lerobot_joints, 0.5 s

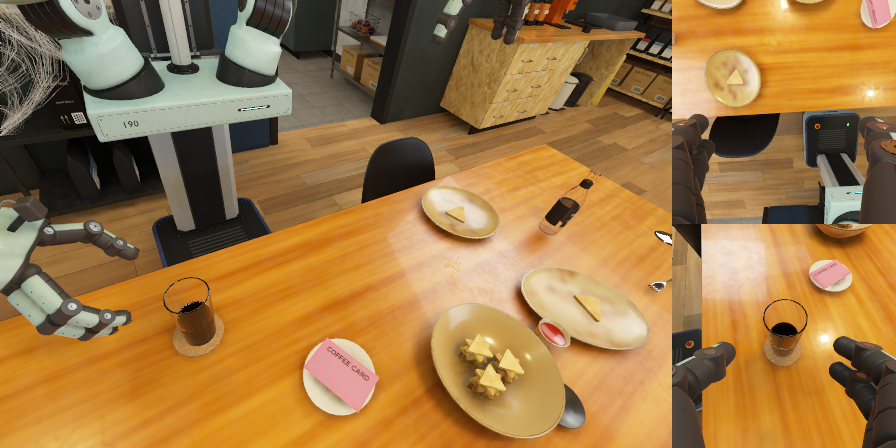R joints 42 46 30 94 -9 48 -21, 643 -265 946, 19 64 -74, 96 -29 0, 104, tips 0 -64 177, 15 62 178, -15 62 178. L joints -3 25 -12 63 -50 110 46, 611 404 1268, 0 0 -100, 0 -100 0, 152, tips 0 92 177, 15 -91 178, -15 -91 178. Torso joints 573. Camera 1024 -175 1383, -56 45 -69, 52 84 13
{"right_j1.pos": 42.4, "right_j2.pos": 45.5, "right_j3.pos": 30.3, "right_j4.pos": 93.8, "right_j5.pos": -9.4, "right_j6.pos": 48.3, "right_j7.pos": -21.3, "right_grip.pos": 68, "right_thumb_x.pos": 0.0, "right_thumb_y.pos": -63.7, "right_thumb_z.pos": 176.6, "right_index_x.pos": 15.2, "right_index_y.pos": 62.4, "right_index_z.pos": 178.4, "right_middle_x.pos": -15.2, "right_middle_y.pos": 62.2, "right_middle_z.pos": 178.1, "left_j1.pos": -3.0, "left_j2.pos": 24.8, "left_j3.pos": -12.4, "left_j4.pos": 62.7, "left_j5.pos": -50.0, "left_j6.pos": 109.6, "left_j7.pos": 46.1, "left_grip.pos": 100, "left_thumb_x.pos": 0.0, "left_thumb_y.pos": 92.0, "left_thumb_z.pos": 176.6, "left_index_x.pos": 15.2, "left_index_y.pos": -90.6, "left_index_z.pos": 178.0, "left_middle_x.pos": -15.2, "left_middle_y.pos": -90.6, "left_middle_z.pos": 178.0, "t1.pos": 573.1}

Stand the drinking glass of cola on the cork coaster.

{"done": true}
